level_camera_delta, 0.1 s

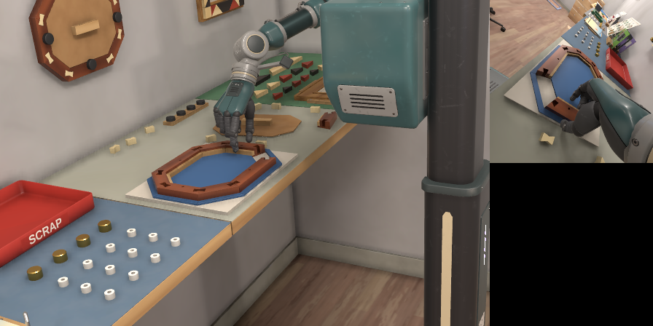R -57 541 1465, 0 100 -2, -49 -1 -87, 30, tips 15 16 124, 15 78 125, 6 43 74, -10 40 66, -21 39 59. Base. Camera 577, -4 38 93, 100 9 0

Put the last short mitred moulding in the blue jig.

R507486506499505499502t500498500i500502500r500500500l500500500 B500500500
